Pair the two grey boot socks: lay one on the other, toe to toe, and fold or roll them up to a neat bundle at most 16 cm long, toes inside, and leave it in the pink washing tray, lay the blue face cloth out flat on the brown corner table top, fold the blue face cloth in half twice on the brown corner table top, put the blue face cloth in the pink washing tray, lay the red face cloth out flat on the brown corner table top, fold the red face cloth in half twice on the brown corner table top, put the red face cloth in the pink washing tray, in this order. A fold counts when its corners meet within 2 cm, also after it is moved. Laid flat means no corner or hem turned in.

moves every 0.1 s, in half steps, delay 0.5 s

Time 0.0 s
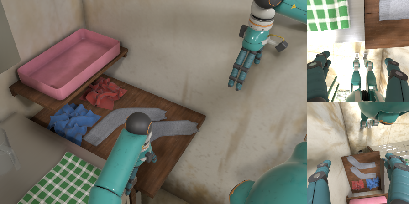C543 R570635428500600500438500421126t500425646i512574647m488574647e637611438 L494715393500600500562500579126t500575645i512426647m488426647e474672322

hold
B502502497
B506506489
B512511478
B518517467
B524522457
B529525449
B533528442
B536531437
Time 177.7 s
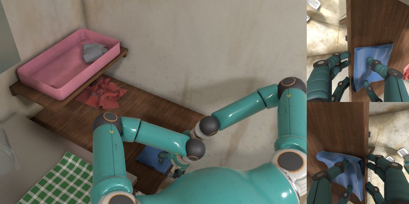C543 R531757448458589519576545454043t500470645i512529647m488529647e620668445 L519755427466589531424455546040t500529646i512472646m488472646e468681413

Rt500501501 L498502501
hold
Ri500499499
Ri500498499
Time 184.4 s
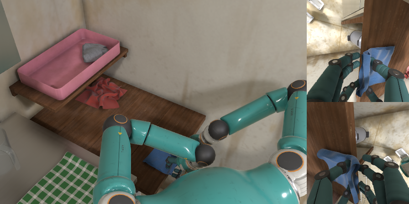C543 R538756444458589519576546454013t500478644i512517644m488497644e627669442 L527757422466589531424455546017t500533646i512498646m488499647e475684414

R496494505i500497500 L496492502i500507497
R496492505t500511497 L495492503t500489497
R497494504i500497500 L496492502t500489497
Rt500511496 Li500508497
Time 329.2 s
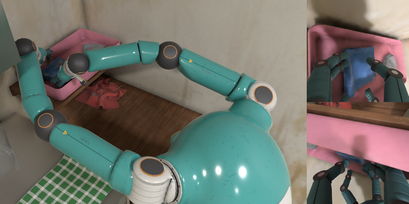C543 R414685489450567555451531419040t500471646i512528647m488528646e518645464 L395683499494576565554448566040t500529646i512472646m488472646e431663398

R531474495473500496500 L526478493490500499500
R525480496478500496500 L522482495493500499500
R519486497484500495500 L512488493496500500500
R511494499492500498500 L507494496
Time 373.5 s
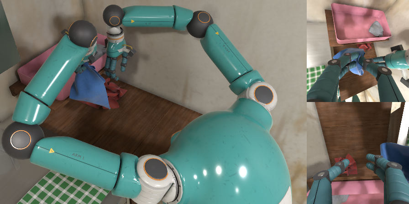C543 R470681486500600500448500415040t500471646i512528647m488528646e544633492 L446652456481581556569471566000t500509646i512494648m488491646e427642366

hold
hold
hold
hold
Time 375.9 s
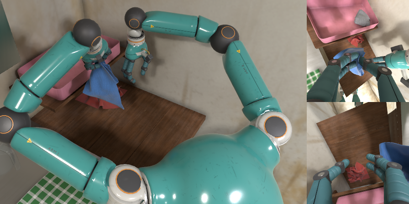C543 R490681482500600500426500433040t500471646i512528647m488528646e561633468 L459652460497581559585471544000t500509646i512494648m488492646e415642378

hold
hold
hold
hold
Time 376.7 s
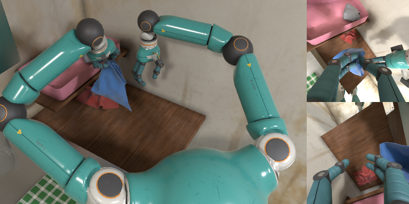C543 R500682478500600500417500445040t500471646i512528647m488528646e569633452 L466652461506581559591471531000t500509646i512494648m488492645e410642387

hold
hold
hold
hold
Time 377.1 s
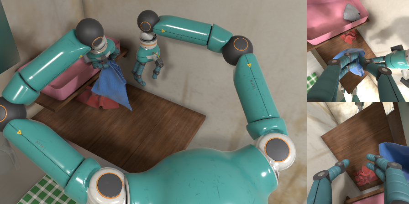C543 R500681477500600500417500445040t500471646i512528647m488528646e569633452 L466652461506581559591471531000t500509646i512494648m488492645e410642387

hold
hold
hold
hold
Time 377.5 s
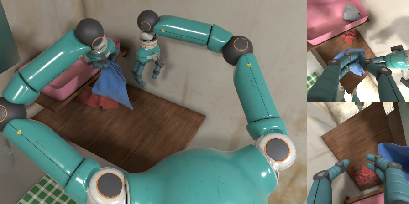C543 R500681477500600500417500445040t500471646i512528647m488528646e569633452 L466652461506581559591471531000t500509646i512494648m488492645e410642387

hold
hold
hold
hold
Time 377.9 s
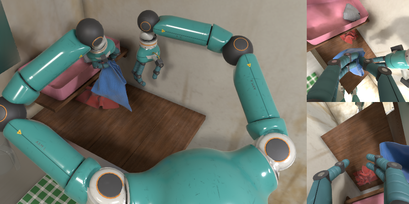C543 R500681477500600500417500445040t500471646i512528647m488528646e569633452 L466652461506581559591471531000t500509646i512494648m488492645e410642387

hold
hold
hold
R496504493506496508500t500498500i500502500m500502500 L491500505
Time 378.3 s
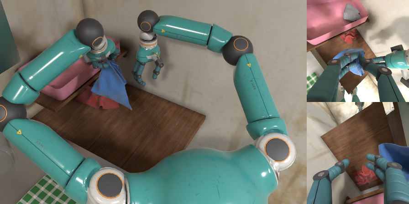C543 R500681477500600500417500445040t500471646i512528647m488528646e569633452 L466652461506581559591471531000t500509646i512494648m488492645e410642387

R490510485511490517500t500495500i500505500m500505500 L482500509
R487514480514486522500 L478500514
R484516475519484526500 L475500516
R483518473520484528500 L473500517
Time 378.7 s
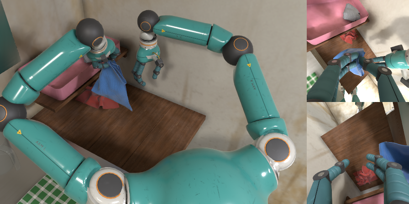C543 R500681477500600500417500445040t500471646i512528647m488528646e569633452 L466652461506581559591471531000t500509646i512494648m488492645e410642387

R481518474520482528500 L472500515
R478518476522482529500 L474500514
R473516478522484529500 L476500515
R467516481523484526500 L482500512
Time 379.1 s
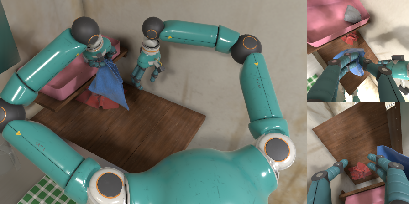C543 R497684474487599509422495438048t500467646i512532647m488532646e575633453 L462652463506581559591471531000t500509646i512494648m488492645e409643387

R463518486525484525500 L484500509
R460518485525486525500 L486500508
R458516486525486525500 L488500507
R462514489523486522500 L491500505
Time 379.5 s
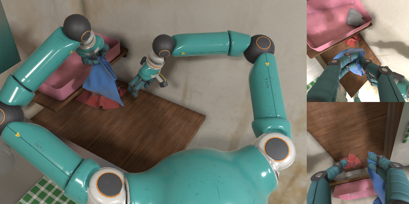C543 R491687469464591522433491427050t500466646i512533647m488532646e586634454 L456652466506581559591471531000t500509646i512494648m488492645e408644386

R466512491521490518500 L493500504
R474510494517492516500 L494500506
R481508494511492512500 L496500505
R490504499506496506500 L498500501
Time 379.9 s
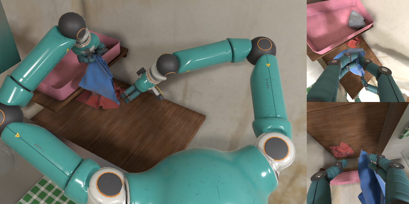C543 R481691465442574534445495417050t500466646i512533647m488532646e588637456 L452652469506581559591471531000t500509646i512494648m488492645e408645386

hold
hold
hold
hold
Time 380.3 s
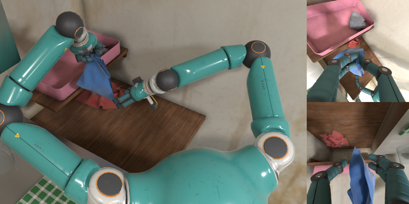C543 R475693463433564538451499413050t500466646i512533647m488532646e586641457 L451652470506581559591471531000t500509646i512494648m488492645e408645386

hold
hold
R503500501
hold
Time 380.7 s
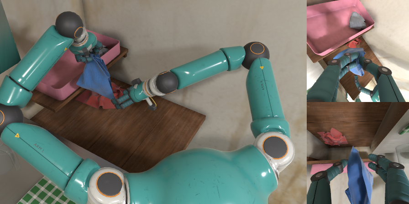C543 R474693463431562538452500412050t500466646i512533647m488532646e586643458 L451652469506581559591471531000t500509646i512494648m488492645e408645386

hold
hold
hold
R486504503t500505500i500495500m500495500e489522508
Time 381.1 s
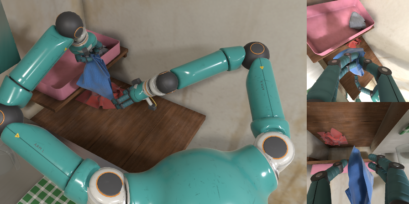C543 R475693463431562538452500413050t500466646i512533647m488532646e586643458 L451652470506581559591471531000t500509646i512494648m488492645e408645386

R473508505501500502500e474536511
R465514507t500506500i500495500e469534510
R465514510t500506500i500495500m500495500e468534508
R466520514t500505500i500495500m500495500e469546510 L500500500
R470520516
R478518514t500505499i500496499
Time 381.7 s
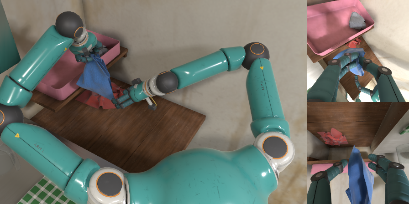C543 R474694464431562538452500413048t500467646i512532647m488532646e585644459 L451652469506581559591471531000t500509646i512494648m488492645e408645386

R484512509t500501500i500499500
R490506503i500499500
hold
hold
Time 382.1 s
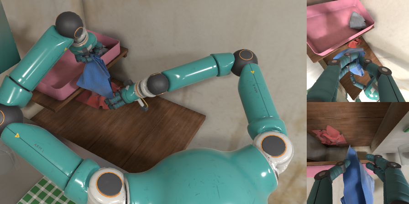C543 R465698466431562538452500413034t500475646i512525647m488525646e577655461 L451652470506581559591471531000t500509646i512494648m488492645e408645386

hold
hold
hold
hold
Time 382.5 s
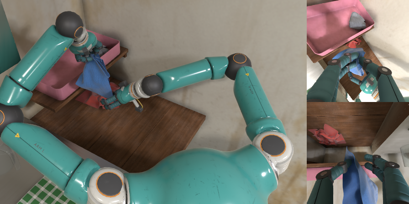C543 R462700468431561538452500413030t500477646i512523647m488524646e575656461 L451651470506581559591471531000t500509646i512494648m488492645e408645386

hold
Rt500506500i500495500m500496500
hold
Ri500495500m500496500
Rt500506500i500495500m500496500
Rt500506500i500495500m500496500
Ri500495500m500496500
Rt500506500i500495500m500496500
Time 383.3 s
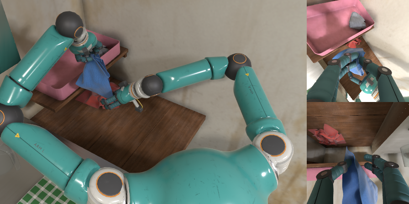C543 R462700468431561538452500413024t500480646i512520647m488521646e575656461 L451652470506581559591471531000t500509646i512494648m488492645e408645386

Rt500506500i500495500m500496500
Rt500506500i500495500m500496500
Rt500506500i500495500m500496500
Rt500506500i500495500m500495500
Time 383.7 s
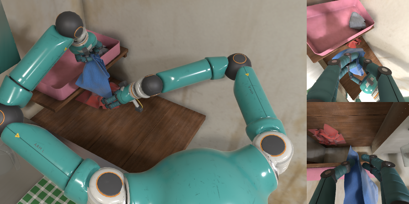C543 R462700468431561538452500413014t500486646i512515647m488517646e575656461 L451652470506581559591471531000t500509646i512494648m488492645e408645386

Rt500506500i500495500
Ri500494499m500495500
Ri500493499m500495500
Ri500492499m500495500
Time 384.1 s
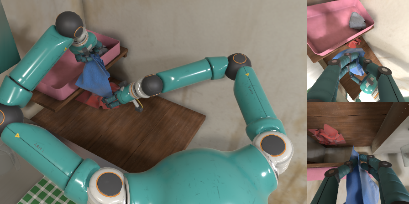C543 R462700468431561538452500413002t500492646i512510647m488513646e575656461 L451652470506581559591471531000t500509646i512494648m488492645e408645386

Ri500497498m500494499
Ri500497498m500494499
Rm500494499
Rt500510495i500490496m500495497
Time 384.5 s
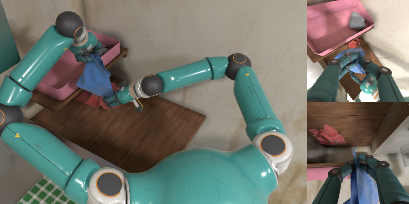C543 R462700468431561538452500413000t500495647i512508648m488508647e575656461 L451652470506581559591471531000t500509646i512494648m488492645e408645386

Rt500516492i500485494m500490495
Rt500521488i500481492m500486493
Ri500482492m500486493
hold
hold
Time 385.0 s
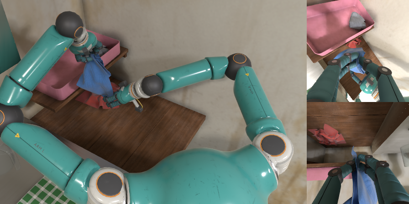C543 R462700468431561538452500413000t500495647i512508648m488505648e575656461 L451652470506581559591471531000t500509646i512494648m488492645e408645386

hold
hold
hold
hold
hold
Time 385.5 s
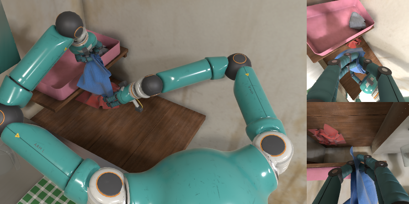C543 R462700468431561538452500413000t500497647i512505648m488505647e575656461 L451652470506581559591471531000t500509646i512494648m488492645e408645386

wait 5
R516490500498502496500 L504506498
R535476502496502493500 L506514494
R549466503495502491500e540462494 L509520491
R556462504494502489500e548458492 L512522489
R559460505494502489500e550464491 L512524489
R558460503492502489500e546466489 L510526490
R555454505493502488500e542460484 L510526490
R549450503492502486500 L509530488
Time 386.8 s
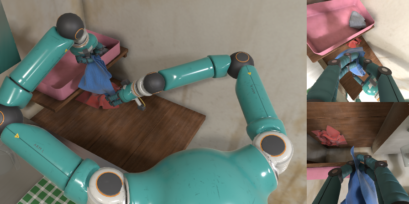C543 R466698468433563538451500413000t500497647i512505648m488505647e578654461 L451653469506581559591471531000t500509646i512494648m488492645e407646386

R542444502491502484500 L508536485
R535438502491500484500 L506538486
R528434501490500485500 L505540484
R522432502490500485500 L505542484
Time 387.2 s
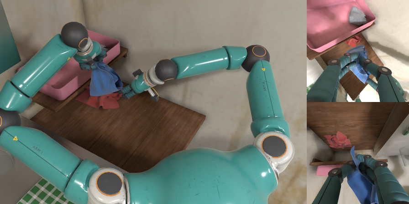C543 R479689469439570536449500414000t500497647i512505648m488505647e588645459 L454658467506581559591471531000t500509646i512494648m488492645e406647384

R518430499491500484500 L504542482
R518432499491500484500 L505542484
R518438499492500486500 L503538485
R516446500492500486500 L502534487
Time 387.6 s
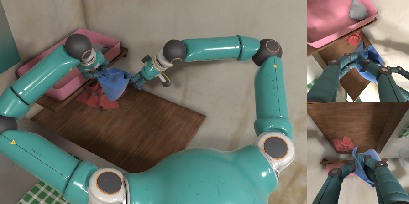C543 R490675470448579531448500414000t500497647i512504647m488505647e594636455 L456667463506581559591471531000t500509646i512494648m488492645e403651380

R512456501494500489500 L503526489
R509468500496502493500 L501520493
R508480502 L497516495
hold
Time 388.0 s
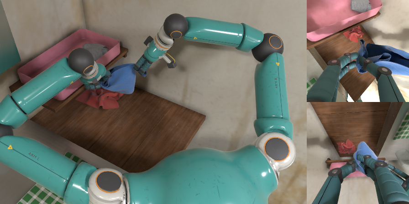C543 R494662469456586526448500414000t500497646i512504647m488505647e591631452 L457675460506581559591471531000t500509646i512494648m488492645e401653377

hold
hold
hold
hold
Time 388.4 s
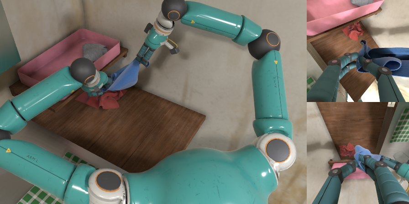C543 R496653469464591521449500414000t500498646i512504647m488507648e587626450 L458680458507580560590470530000t500510646i512494648m488492645e400654375

hold
hold
L498504501
L504500503
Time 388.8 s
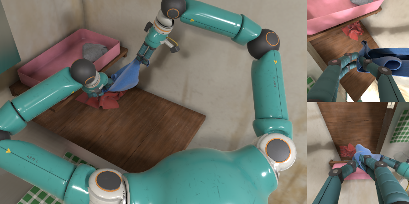C543 R497653469465591521449500414000t500498646i512504647m488509648e586626449 L458680457507580560590469530000t500510646i512495648m488493645e400655375

L509498504
L509496504
hold
R501496502 L500500500
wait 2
